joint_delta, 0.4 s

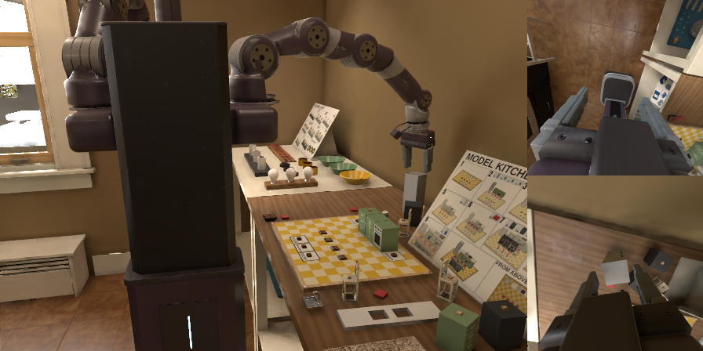R joints 77 72 17 39 3 43 -13, 202 -750 165, 7 -13 -99, -91 -41 -1, 64. L joints -13 36 19 97 0 28 13, 452 98 256, 0 0 -100, 0 -100 0, 94. Torso joints 910. Base. Camera -904 -56 493, 95 -15 -28, -16 -99 -2

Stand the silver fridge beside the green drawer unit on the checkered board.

R501508499495500498500500 B500500500
